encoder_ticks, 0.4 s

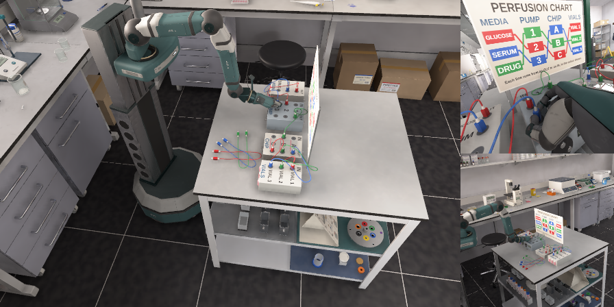R joints -15 74 98 -60 63, 666 204 77, 47 69 -55, 86 -51 10, 1, tips 20 35 106, 19 57 108, 6 45 63. Torso joints 822. Base. Camera 1009 -1028 1173, -30 58 -76, 91 41 -5
1875,2888,3165,1369,2769,1,20,35,106,19,57,108,6,45,63,822,0,0,2048

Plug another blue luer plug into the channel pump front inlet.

1875,2890,3168,1365,2769,14,18,25,107,18,66,108,6,45,66,822,0,0,2048
